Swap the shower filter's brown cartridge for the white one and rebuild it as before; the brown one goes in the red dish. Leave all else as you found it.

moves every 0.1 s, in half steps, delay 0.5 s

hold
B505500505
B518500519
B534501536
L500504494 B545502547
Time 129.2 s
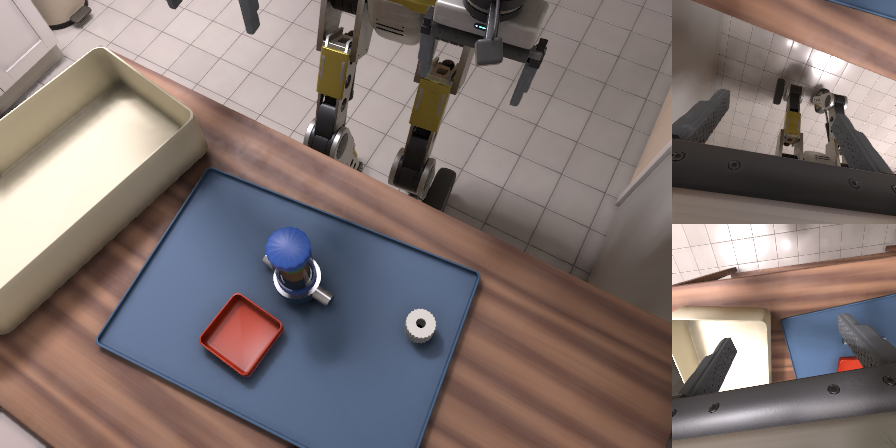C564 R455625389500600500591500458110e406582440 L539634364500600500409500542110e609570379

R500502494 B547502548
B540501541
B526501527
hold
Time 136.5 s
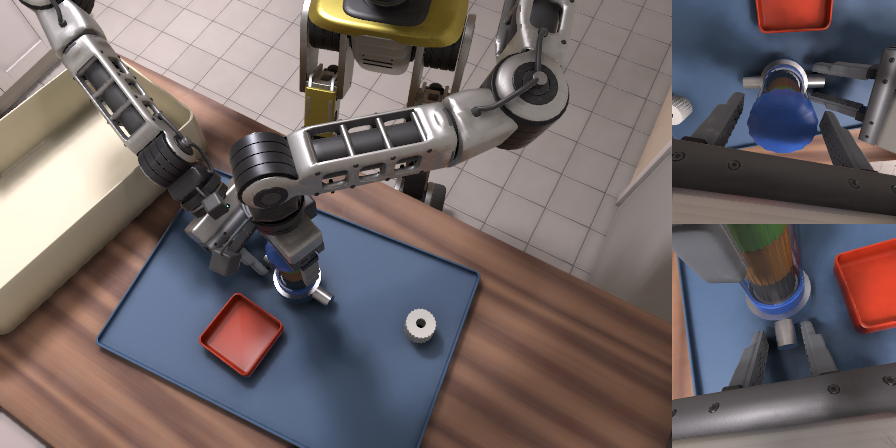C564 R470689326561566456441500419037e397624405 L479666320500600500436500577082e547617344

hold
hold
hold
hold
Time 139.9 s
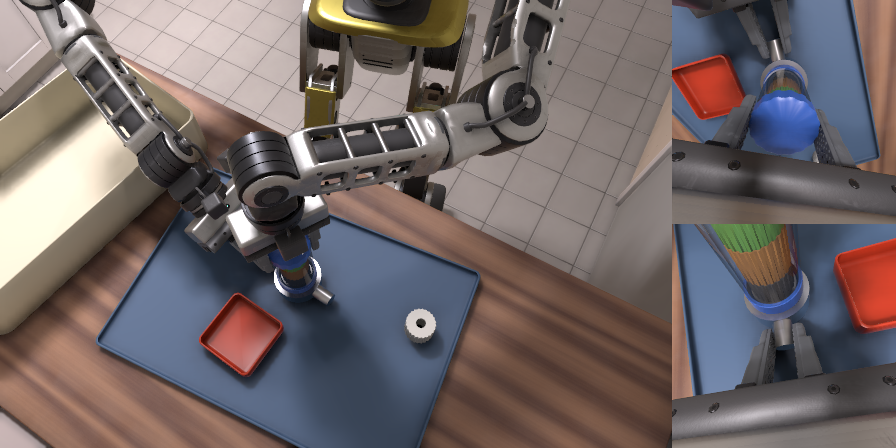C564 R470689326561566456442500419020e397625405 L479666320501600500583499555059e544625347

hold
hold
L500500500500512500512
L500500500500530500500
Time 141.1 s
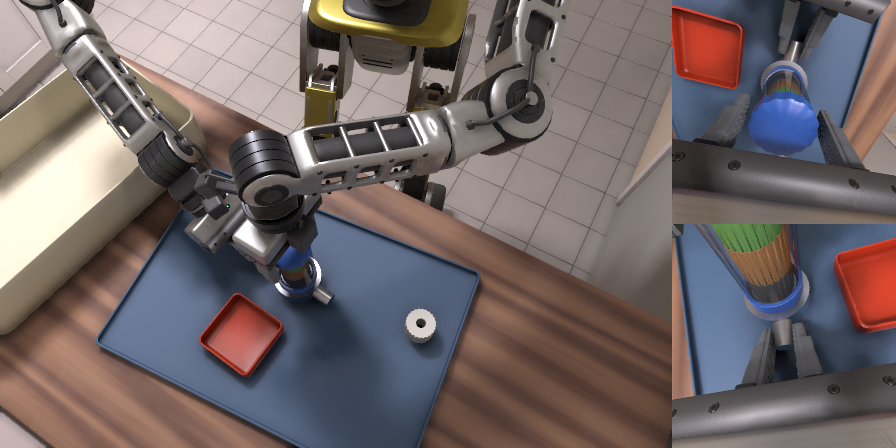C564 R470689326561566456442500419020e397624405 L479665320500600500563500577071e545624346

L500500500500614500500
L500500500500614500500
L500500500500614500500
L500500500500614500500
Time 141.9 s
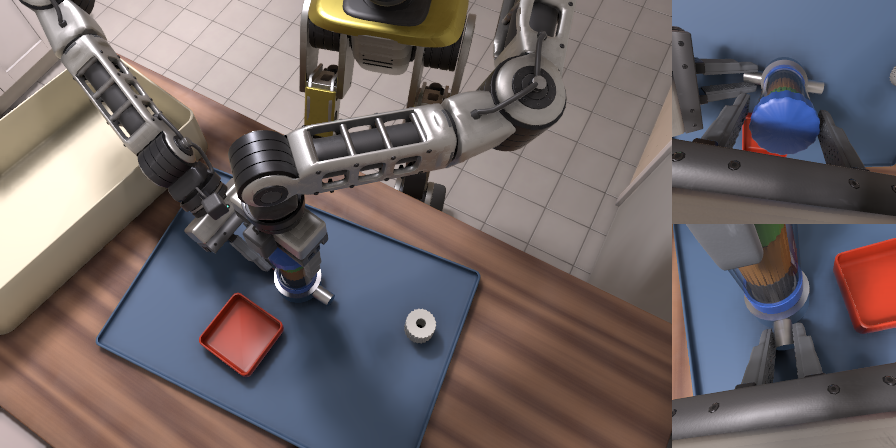C564 R470689326561566456442500419020e397624405 L479666320500600500571500429071e546619344

L500500500499614499500
L500500500501614499500
L500500500501614499500
L499500501500614500500
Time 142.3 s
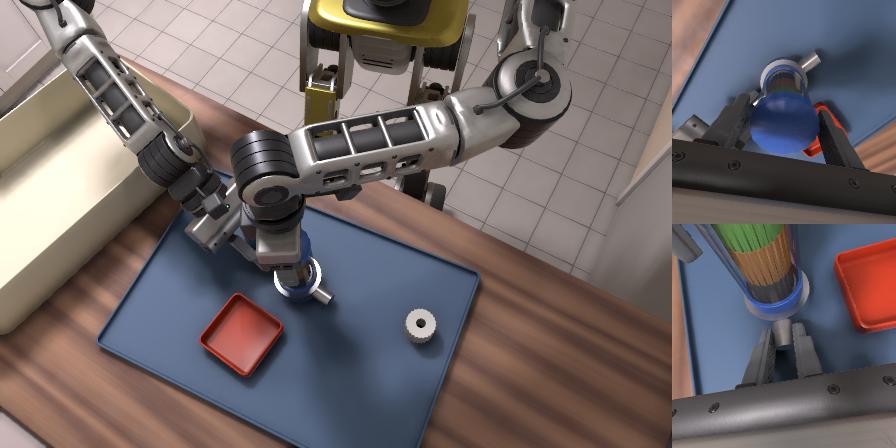C564 R470689326561566456442500419020e397624405 L479665320500600500494500400071e547616344

L500500500500614500500
L500500500500614500500
L500500500500614500500
L500500500500610500500
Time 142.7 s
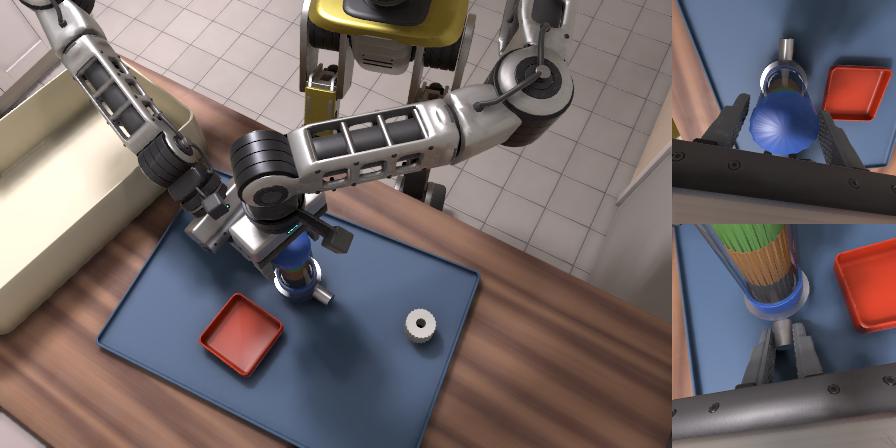C564 R470689326561566456442500419020e397624405 L479665320500600500422500437071e547615344

L500500497500588500500
L500500500500560500479
L500500500499530499500
L500500500499500499500e499506501
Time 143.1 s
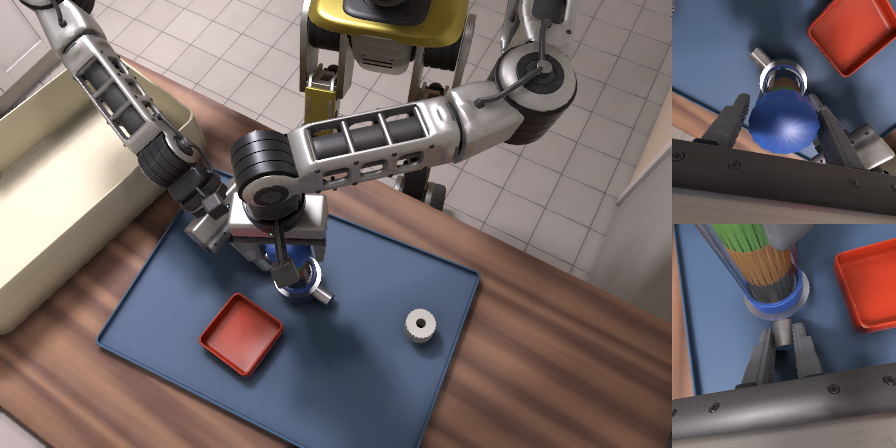C564 R470689326561566456442500419020e397624405 L479666320500600500401500516071e547614343

L500500500500454500500e499512501
L500500500500410500500
L500500500500390500500
L500500500500386500500
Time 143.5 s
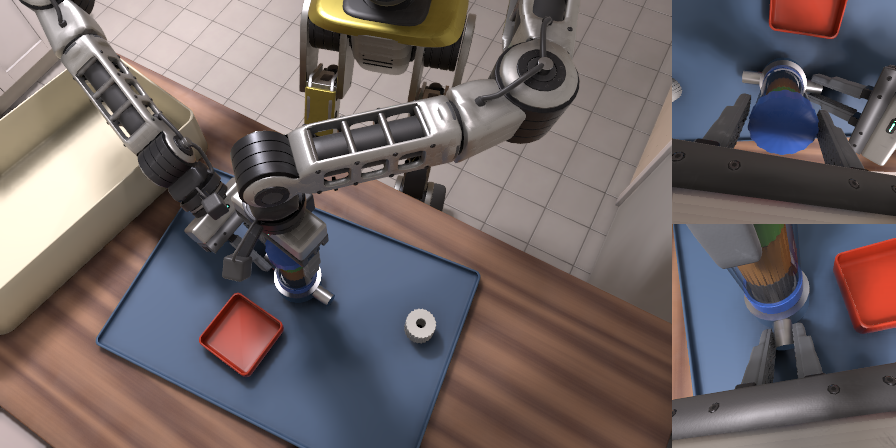C564 R469689326561566456442500419020e397624405 L479665320499600500425499566058e548613343

L500500500500386500500
L500500500501386501500
L500500500501386501500
L500500500501384501500
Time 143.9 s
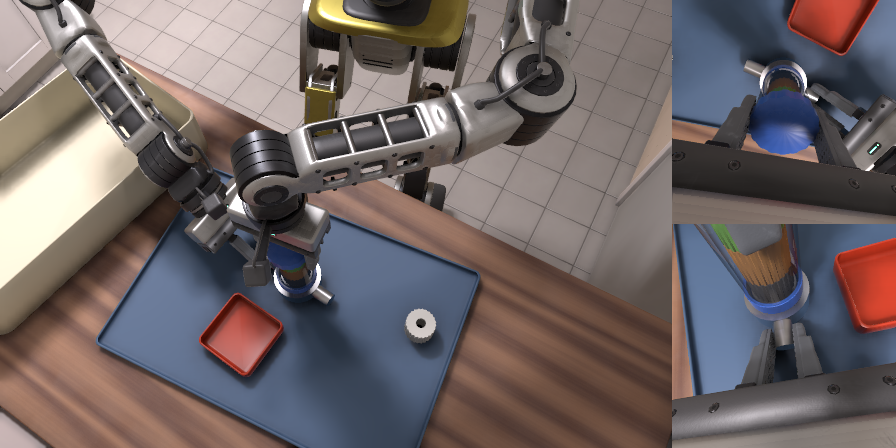C564 R469689326561566456442500419020e397625405 L479665320500600500405500530058e547614344

L499500501501384501500
L499500501501386501500
L499500501501386501500
L499500501501386501500
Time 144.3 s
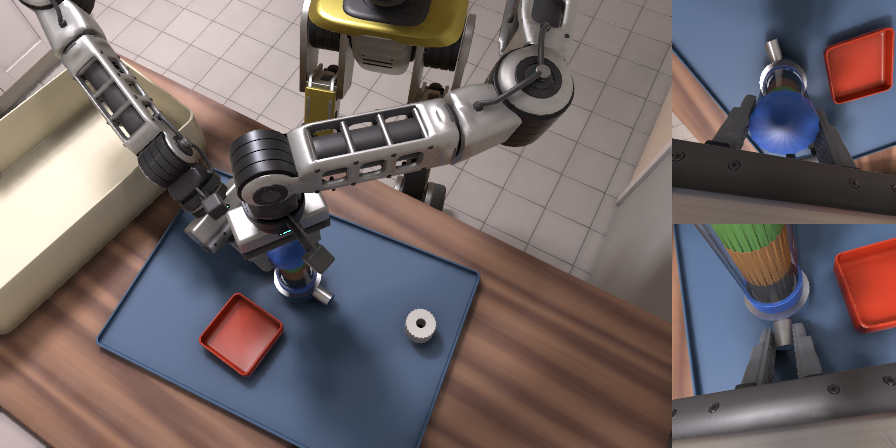C564 R470689326561566456442500419020e397624405 L479665320500600499414500450058e547615344

L499500501500386503500
L499500501500386503500e499512501
L499500501500386503500
L499500501500386503500
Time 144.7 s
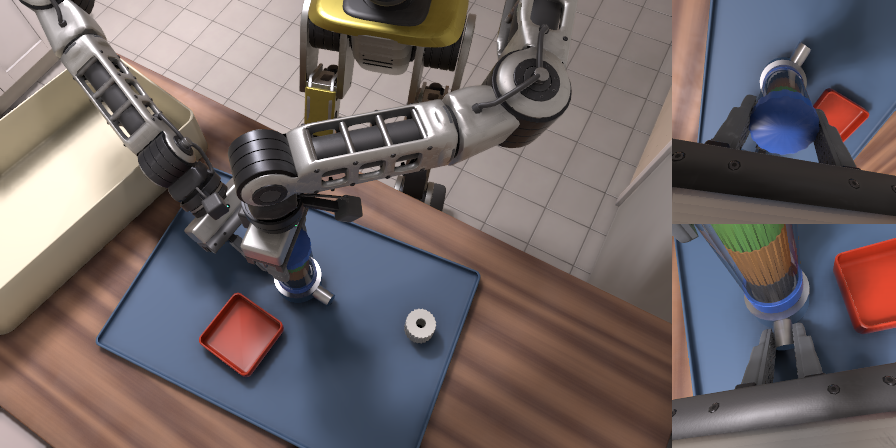C564 R470689326561566456442500419020e397624405 L479665320501600499480500402058e547616344

L499500501500384503500
L499500501500384503500
L499500501500386503500e500516503
L499500501500386503500
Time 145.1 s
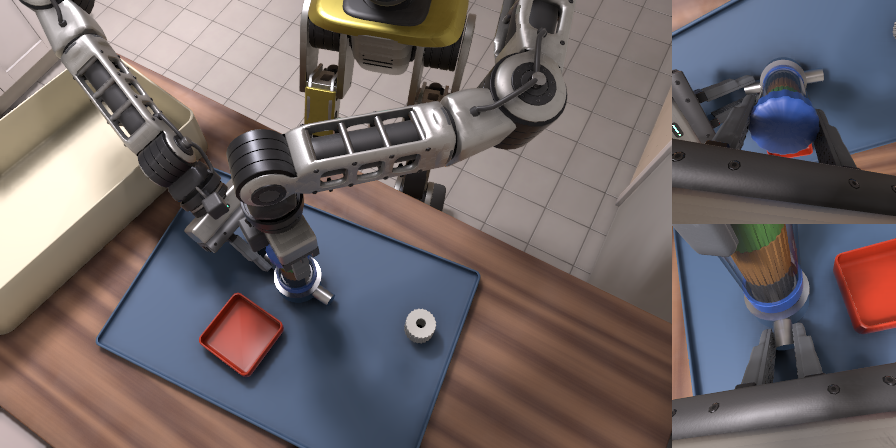C564 R469689326561566456442500419020e397624405 L479665320501600500559499419058e546617344

L499498499499386501500
L499498499499386501500
L499498499499386501500
L500496500499386501500
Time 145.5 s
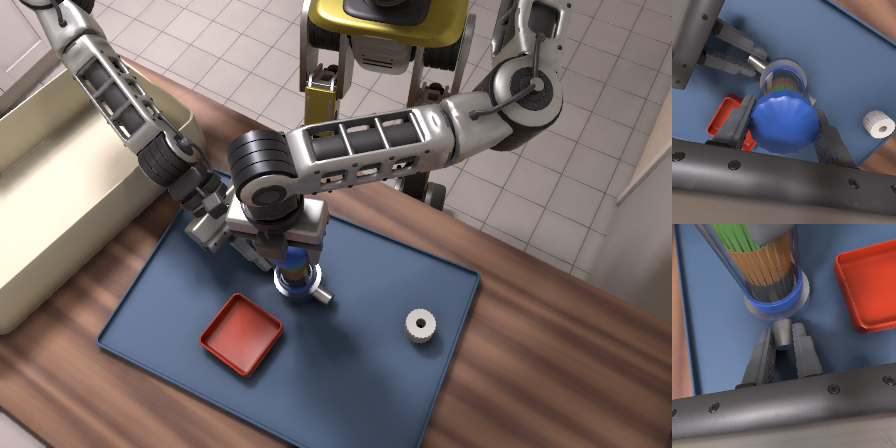C564 R469689326561566456442499419020e397624405 L479665320501600500600499490058e546619345

L500496500499386501500
L500494500499392501500e493516504
L500494500499432501500
L500496500500474500500
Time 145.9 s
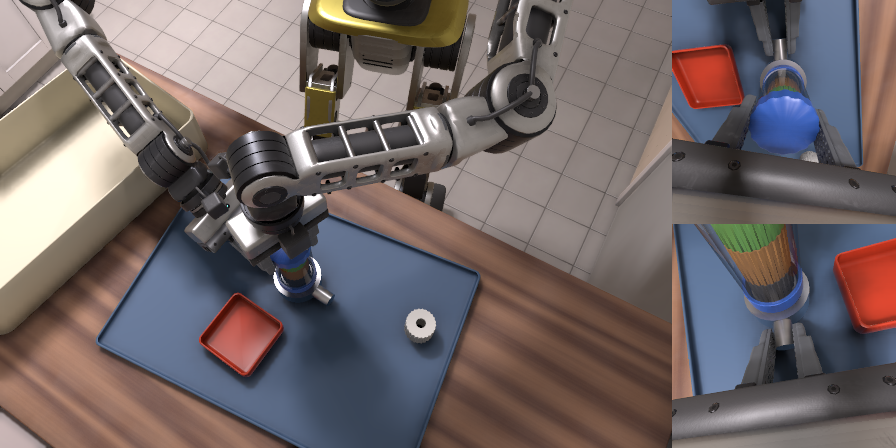C564 R469689326561566456442500419020e397625405 L479665320501600501574499567058e545622345

hold
hold
L500496500497512500512
L500496500499530499500
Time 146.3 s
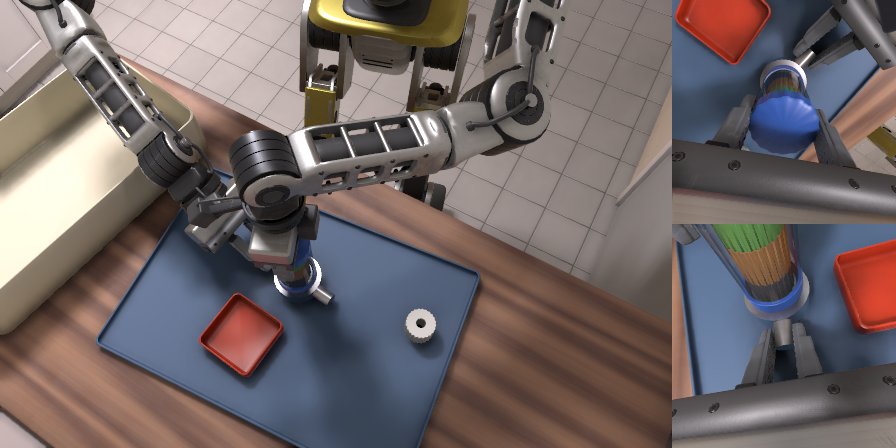C564 R470688326561566456442500419020e397625405 L479665320500600501505499600058e545625346

L500498500500562500500
L500502500500594500500
L500502500500610500500
L500500500500612500500
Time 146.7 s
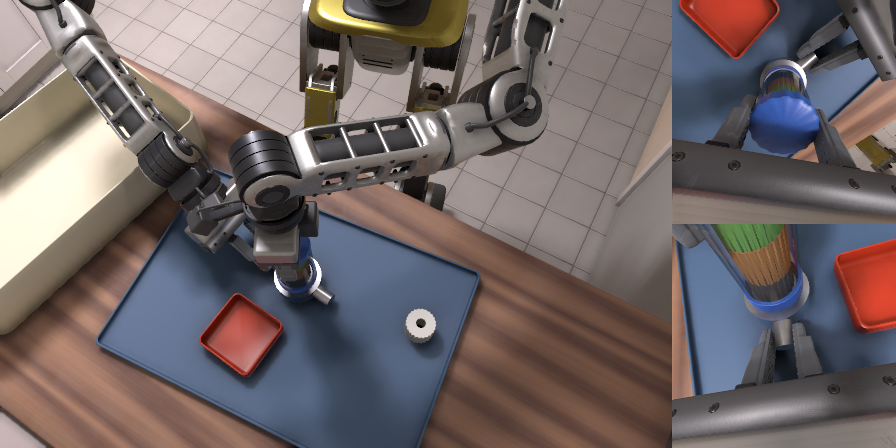C564 R470689326561566456442500419020e397625405 L479665320500600501502499600058e544625347

L500500500501612499500
L500500500499614499500
L500500500500614500500
L501502501500612500500
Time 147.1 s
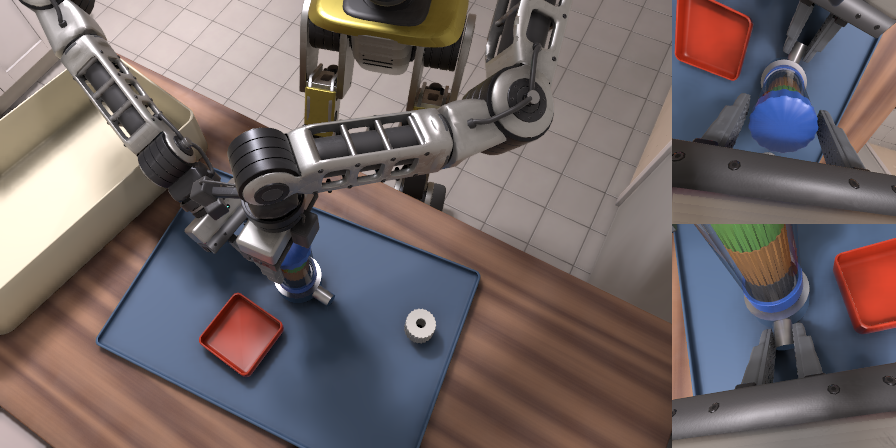C564 R470689326561566456442500419020e397624405 L479664320500600500542500591070e545624346

L500502500500612500500
L500500500500614500500
L500500500500614500500
L500500500500614500500
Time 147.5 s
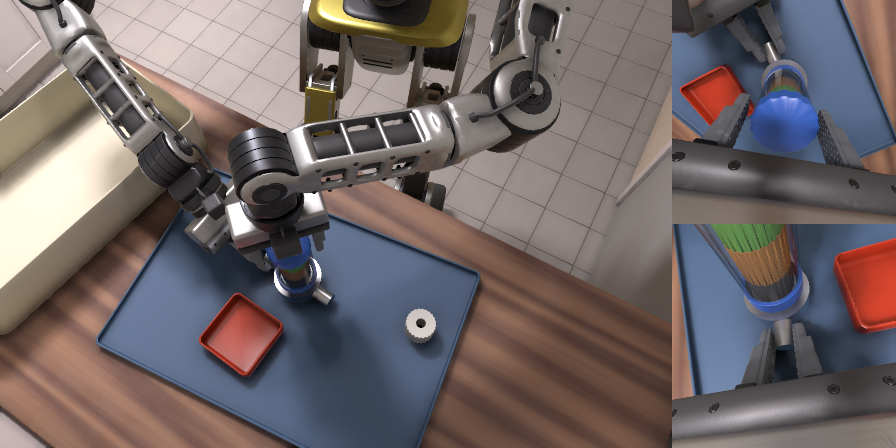C564 R470689326561566456442500419020e397624405 L479664320500600500598500520070e545620345

L500500500499612499500e500498500
L500500500499612499500
L499502501500614500500
L500500500500614500500
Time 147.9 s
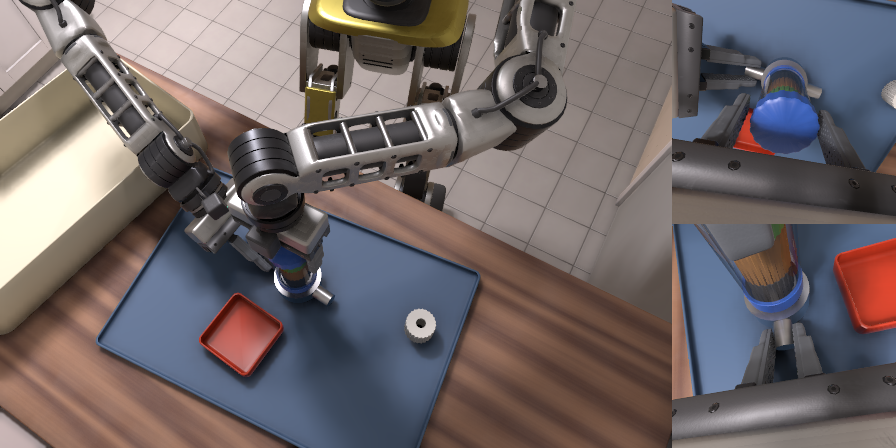C564 R470689326561566456442500419020e397625405 L479664320500600500581500441070e546618344

L500500500501614499500
L500500500501612499500
L499500499500612500500
L500500500500614500500
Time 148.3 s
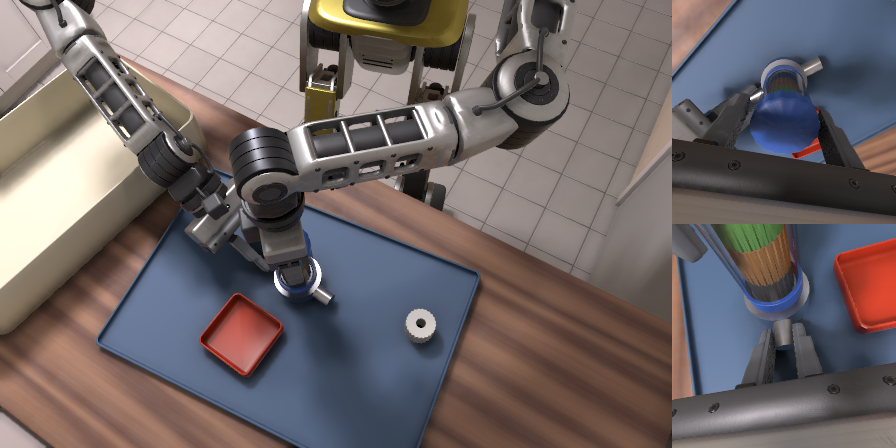C564 R470689326561566456442500419020e397624405 L479665320500600500512499401070e547617344

L500500500500614500500
L500502500500612500500
L500500500500612500500
L500500500499614499500
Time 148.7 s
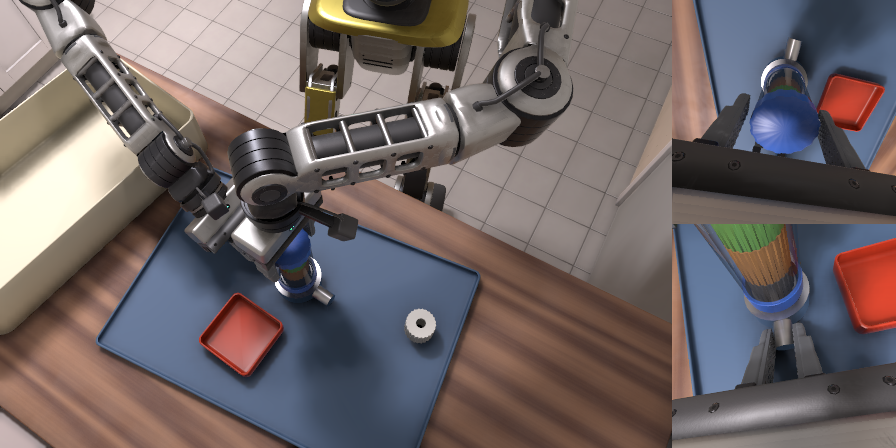C564 R470689326561566456442500419020e397624405 L479665320500600500443500418070e547615344

L500500500499614499500
L500500500500608500500
L500500500501586499500
L500500500501560499480
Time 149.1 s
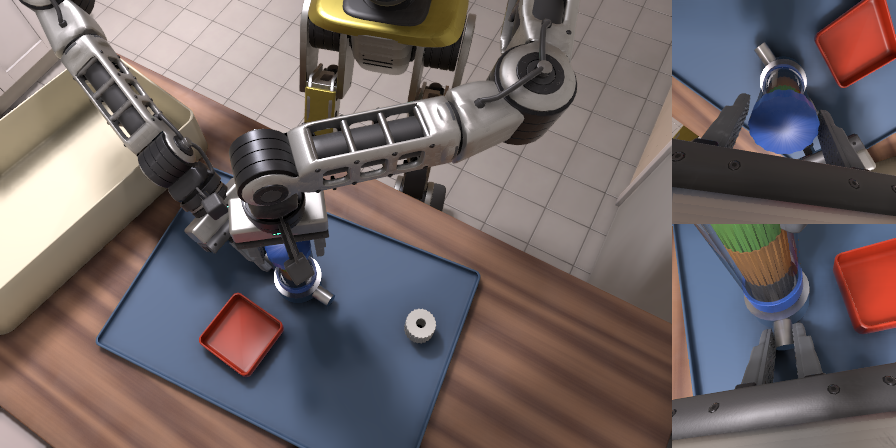C564 R470689326561566456442500419020e397624405 L479665320500600500401500487070e547614343

L500500500500530500500
L500500500500502500500
L500500500500454500500e501510501
L500500500500410500500
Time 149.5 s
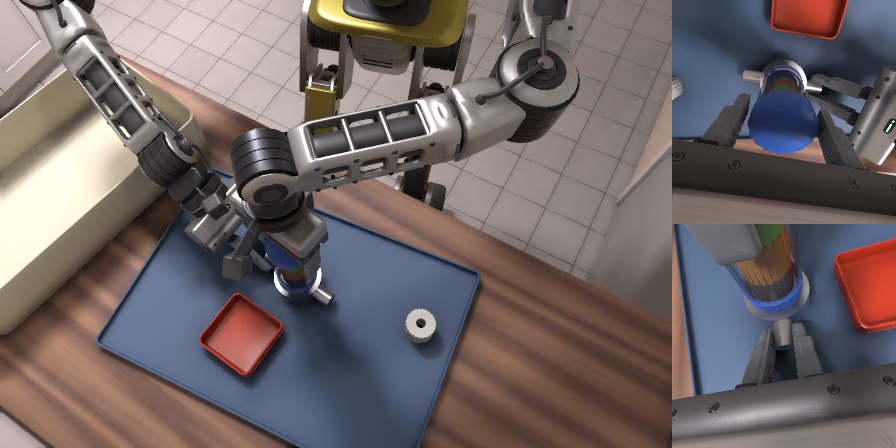C564 R470689326561566456442500419020e397624405 L479665320499600500428500569070e547612343

L500500500499388501500
L500500500500386500500
L500500500500386500500
L500500500500386500500
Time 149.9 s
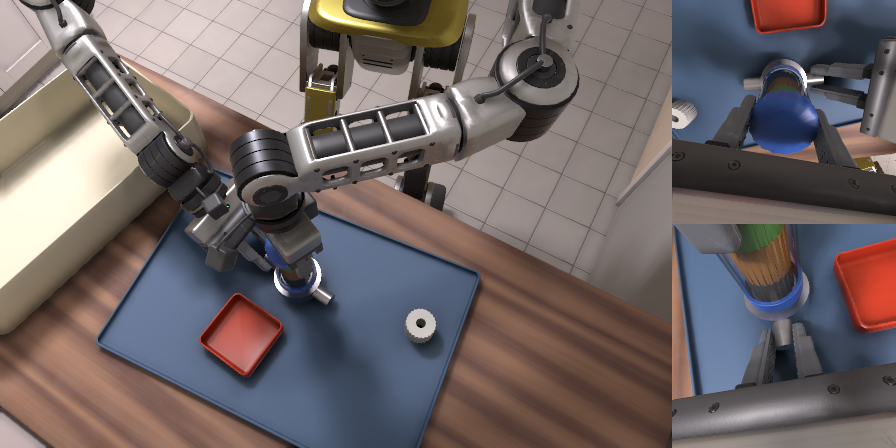C564 R470689326561566456442500419020e397624405 L479665320500600500438500579059e547612343

L500500500500386500500
L500500500500386500500
L500500500500386500500
L500500500500384500500
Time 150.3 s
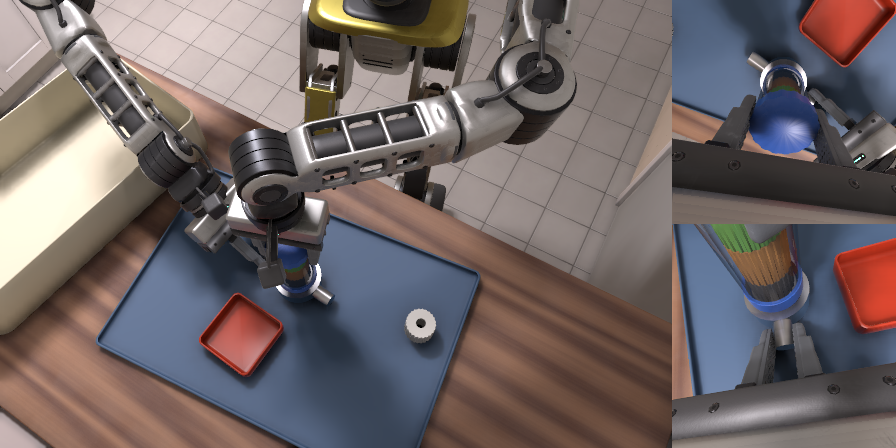C564 R470689326561566456442500419020e397625405 L479665320500600500401500511059e547614344

L500500500500384500500
L500500500500386500500e497512503
L500500500500386500500
L500500503501386501500
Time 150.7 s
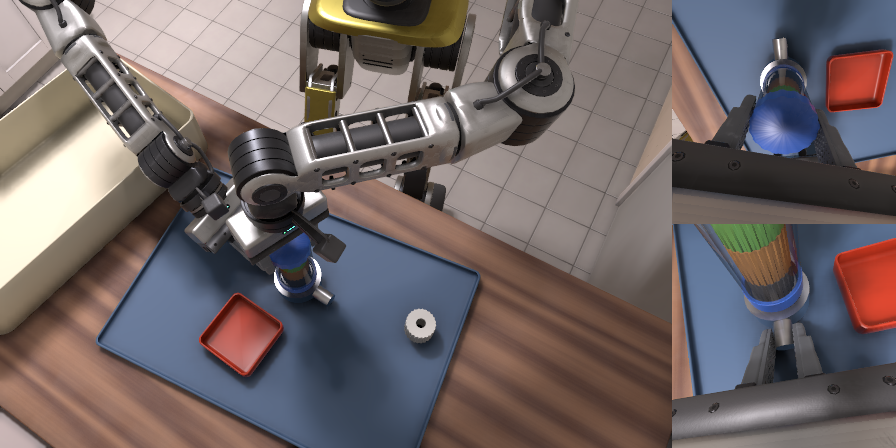C564 R470689326561566456442500419020e397624405 L479665320500600500425500434059e547614344

L500500503500386503500
L499500501501386501500
L499500501501386501500
L499500501501384501500
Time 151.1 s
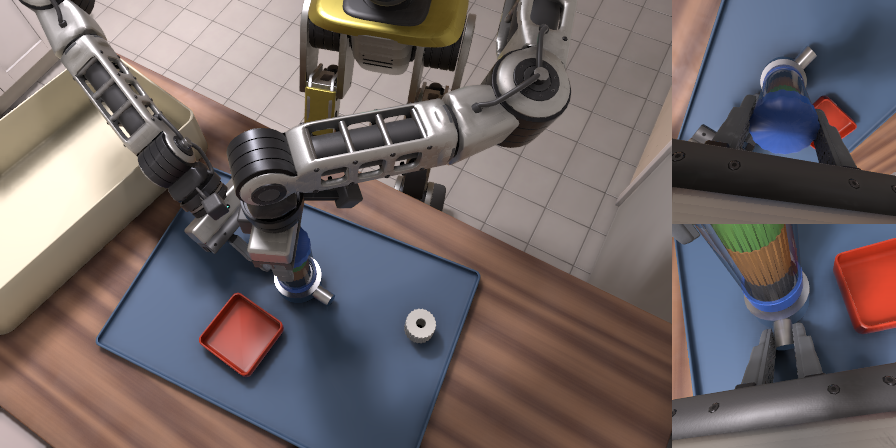C564 R470689326561566456442500419020e397624405 L479664320501600500499500400059e546616344

L499500501500384503500
L499500501500386503500e500516503
L499500501500386503500
L499498501500386503500
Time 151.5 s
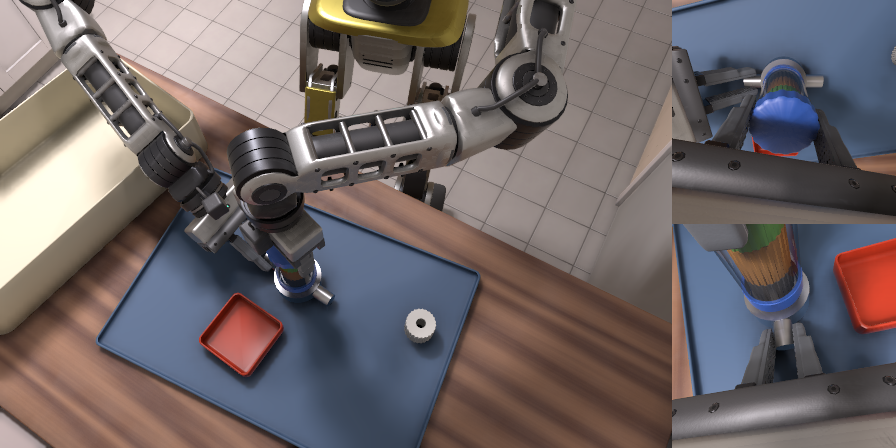C564 R470689326561566456442500419020e397624405 L479664320501600500574499432059e546617344

L499498501500386503500
L497496500500386503500
L497496500500386503500
L499496499500392503500
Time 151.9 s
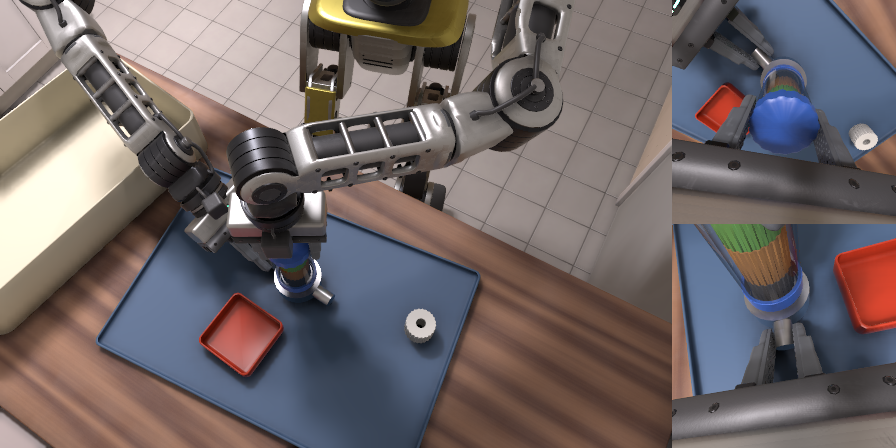C564 R470689326561566456442500419020e397624405 L479664320501600500600499510059e546619345

L500494500499432501500
L500496500500474500500
hold
hold
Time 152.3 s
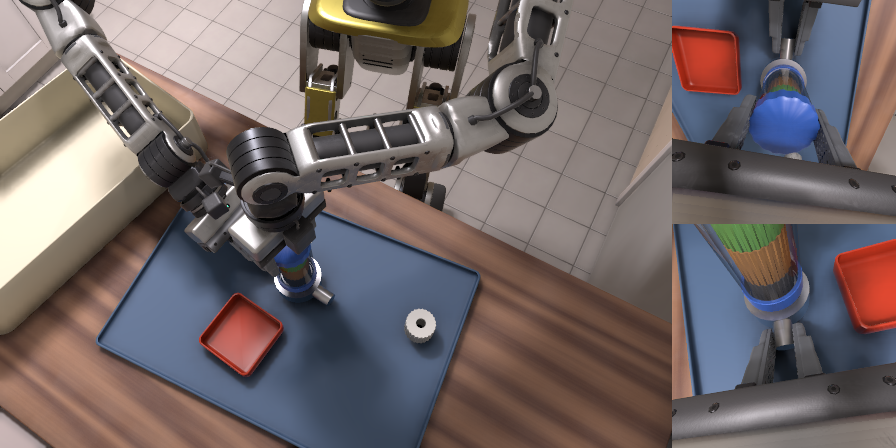C564 R469689326561566456442500419020e397625405 L479664320501600500560500580059e545622345

L500496500499512501512
L500496500499530501500
L500496500500564500500e500498500
L500502500501594499500
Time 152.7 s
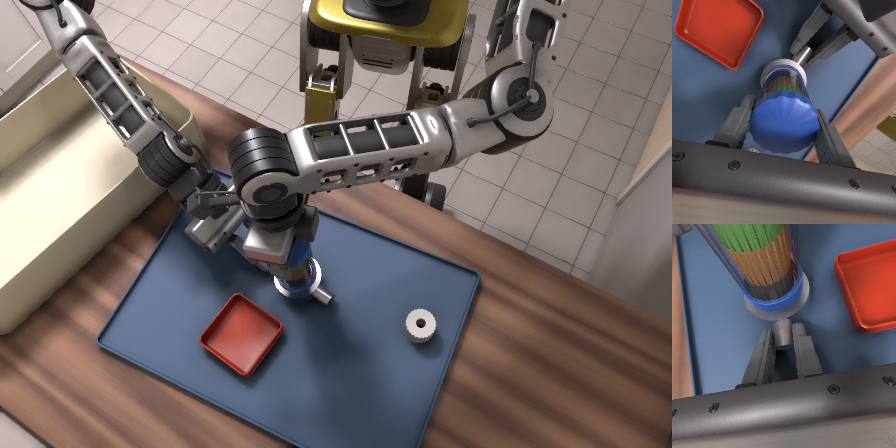C564 R470689326561566456442500419020e397625405 L479664320500600501523499597059e545623346

L500502500500610500500
L500502500500614500500
L500502500500614500500
L500502500500614500500
